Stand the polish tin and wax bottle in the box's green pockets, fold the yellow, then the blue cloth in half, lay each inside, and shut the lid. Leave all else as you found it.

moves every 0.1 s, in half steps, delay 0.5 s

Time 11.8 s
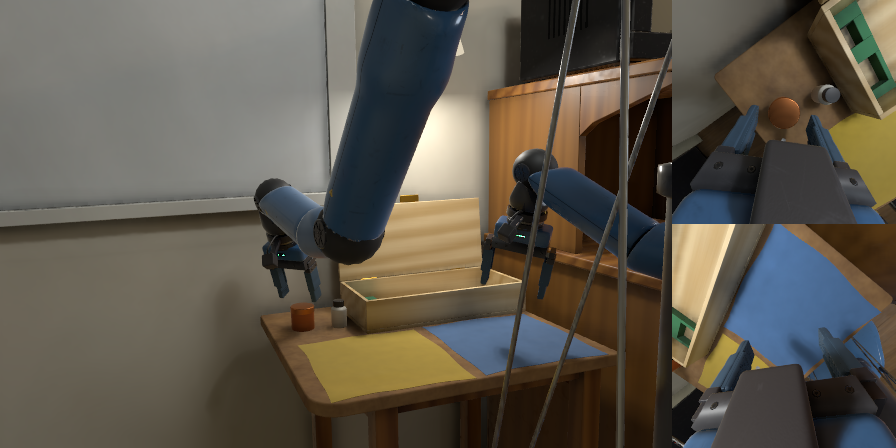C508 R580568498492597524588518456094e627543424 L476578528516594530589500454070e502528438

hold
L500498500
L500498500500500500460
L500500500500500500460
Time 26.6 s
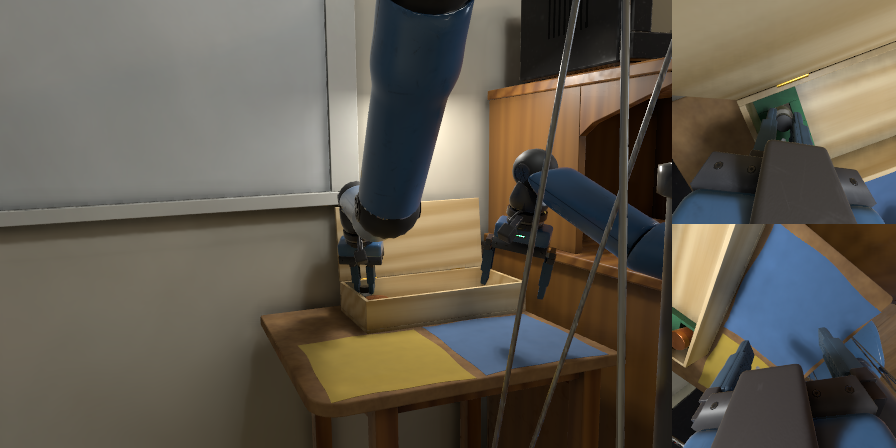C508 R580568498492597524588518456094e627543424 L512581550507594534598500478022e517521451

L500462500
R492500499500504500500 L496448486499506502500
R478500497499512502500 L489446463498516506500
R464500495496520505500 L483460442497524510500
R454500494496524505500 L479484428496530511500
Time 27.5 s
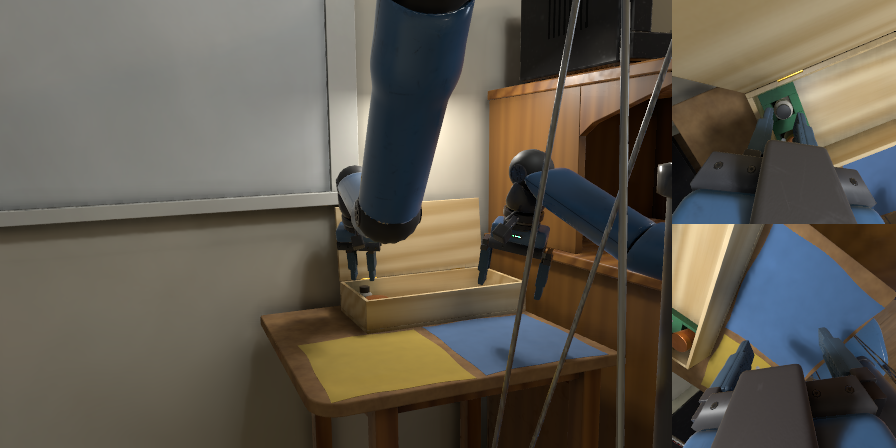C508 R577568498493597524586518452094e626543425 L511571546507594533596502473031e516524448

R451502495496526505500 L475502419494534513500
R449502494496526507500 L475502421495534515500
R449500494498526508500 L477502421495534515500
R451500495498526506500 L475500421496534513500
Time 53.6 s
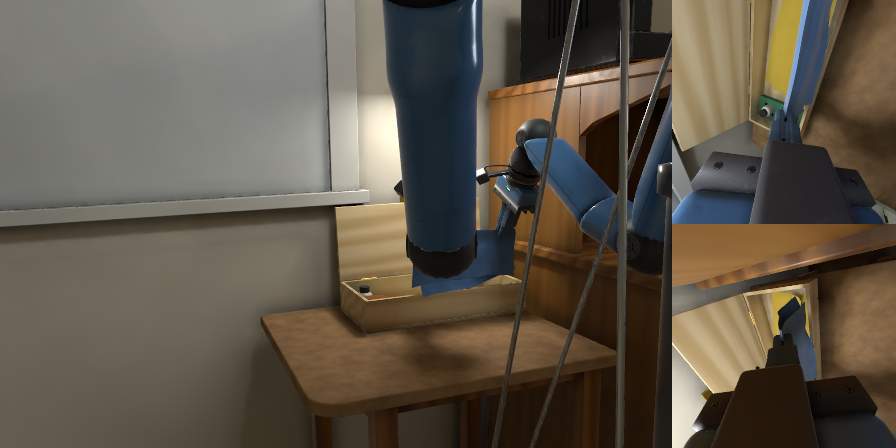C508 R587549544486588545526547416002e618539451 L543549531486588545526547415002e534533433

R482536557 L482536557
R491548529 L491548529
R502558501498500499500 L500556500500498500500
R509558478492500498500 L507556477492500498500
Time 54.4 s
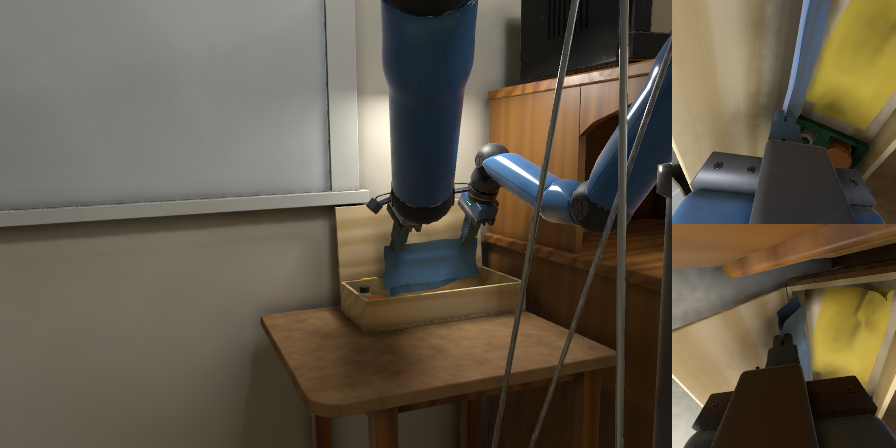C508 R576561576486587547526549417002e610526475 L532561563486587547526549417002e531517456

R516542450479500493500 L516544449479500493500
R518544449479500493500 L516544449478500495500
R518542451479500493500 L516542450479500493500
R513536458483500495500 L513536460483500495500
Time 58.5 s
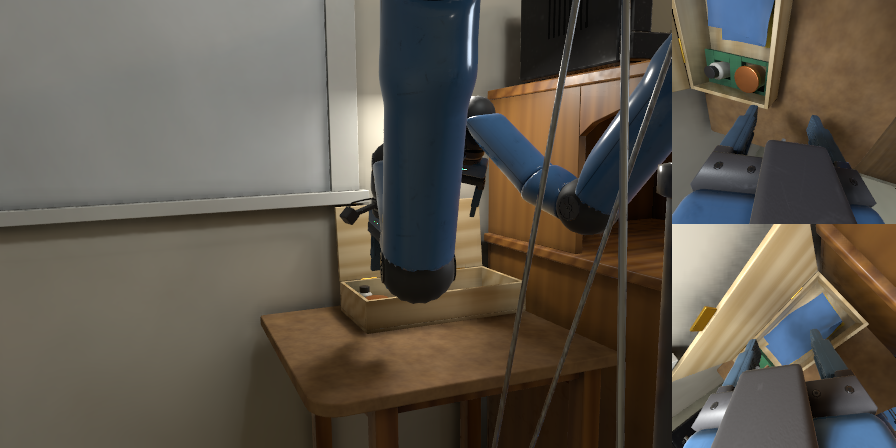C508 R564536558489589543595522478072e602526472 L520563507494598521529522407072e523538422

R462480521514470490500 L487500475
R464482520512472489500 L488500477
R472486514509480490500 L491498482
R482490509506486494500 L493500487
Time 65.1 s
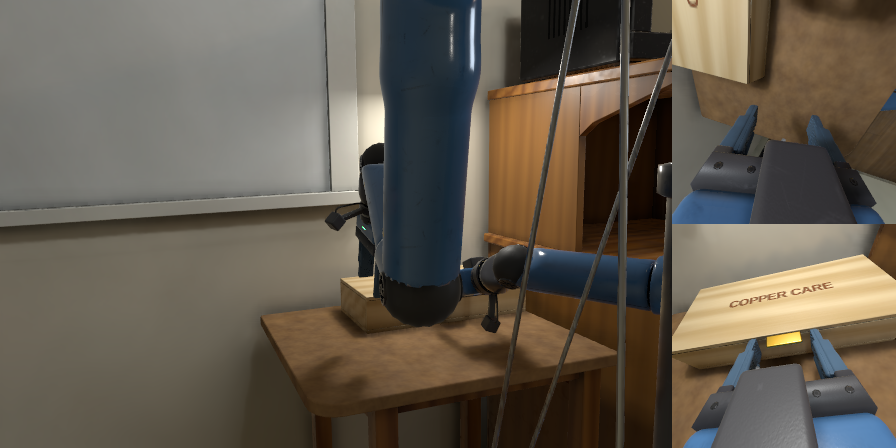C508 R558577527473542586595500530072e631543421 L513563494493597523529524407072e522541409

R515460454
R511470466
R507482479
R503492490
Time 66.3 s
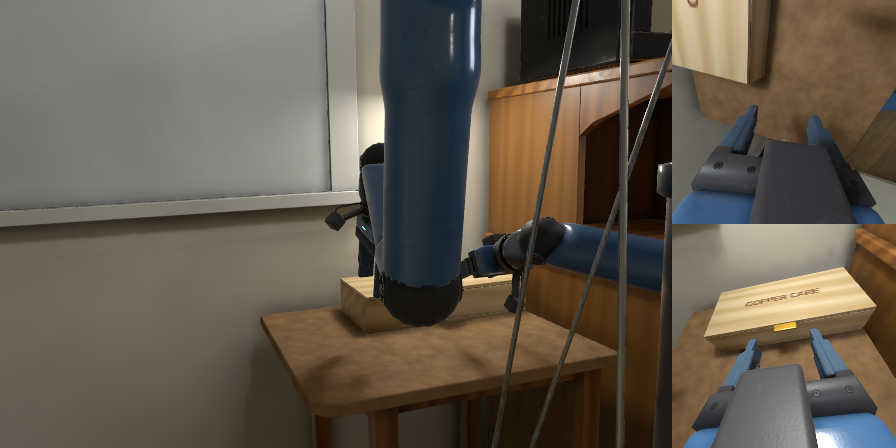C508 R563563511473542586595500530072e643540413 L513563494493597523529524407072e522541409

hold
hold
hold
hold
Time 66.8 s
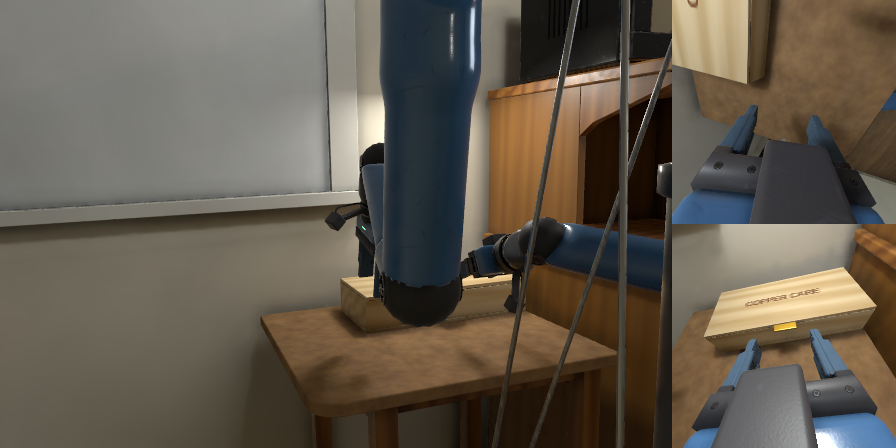C508 R563563511473542586595500530072e643540413 L513563494493597523529524407072e522541409

done
